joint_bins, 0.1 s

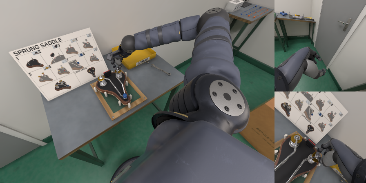R joints 106 75 -125 109 56 -44 56, 533 -391 928, 0 0 -100, 100 -9 0, 0, tips 6 38 124, 24 53 125, 6 45 75, -10 40 67, -21 39 59. L joints 9 51 -27 126 -2 -76 128, 535 303 931, 68 -31 -67, -41 -91 0, 19, tips 15 -23 125, 15 -70 125, 7 -44 74, -10 -41 66, -21 -39 60. Torso joints 710. Base. Head -50 53. Camera 97 -56 1412, 38 -46 -80, -77 -64 0

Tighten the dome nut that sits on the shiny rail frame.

128 128 128 128 128 128 128 0 130 129 127 128 128 128 128 128 128 128 128 128 128 128 128 128 128 128 128 128 128 128 52 128 128 128 128 128 128 128 128 128 128 128 128 128 128 128 128 128 128 128 128 128
